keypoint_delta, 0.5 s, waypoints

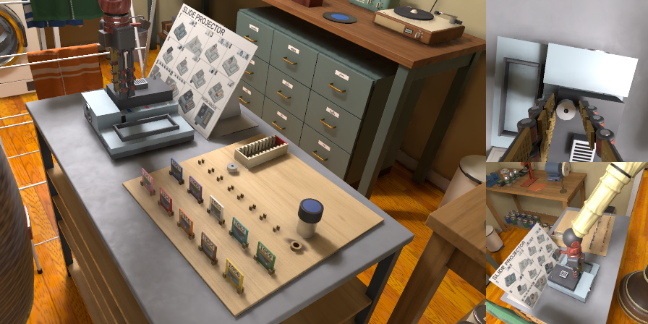R -285 541 1070, 1 100 -1, -71 1 71, 36. Base. Camera 671, 6 58 81, 100 -10 0

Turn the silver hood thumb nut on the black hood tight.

R501500500487500521510500477 B500501500
